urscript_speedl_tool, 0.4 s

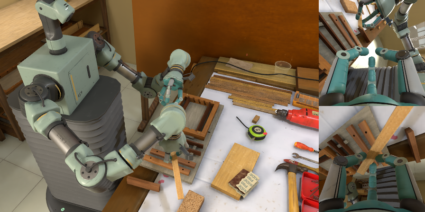R 42 798 656, 2 97 22, -99 5 -12, 20, tips 0 -22 147, 13 10 144, -12 10 144. L 29 714 854, -26 34 -91, -9 -94 -32, 16, tips 0 18 144, 14 -8 143, -13 -7 143. Base. Camera 911, 0 65 76, 100 1 0

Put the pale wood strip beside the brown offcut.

speedl(in_tool([0.042, 0.114, -0.026, 0.12, -0.24, 0.62]), a=5) # right
rq_move(246) # right
set_thumb([0.000, 0.000, 0.000]) # right
set_index([0.000, 0.000, 0.000]) # right
set_middle([0.000, 0.000, 0.000]) # right
speedl(in_tool([0.018, 0.028, 0.212, -0.01, -0.01, 0.01]), a=5) # left
rq_move(202) # left
set_thumb([0.000, 0.019, 0.009]) # left
set_index([0.025, -0.014, 0.013]) # left
set_middle([-0.028, -0.014, 0.013]) # left
set_base([0.000, 0.000, 0.000])
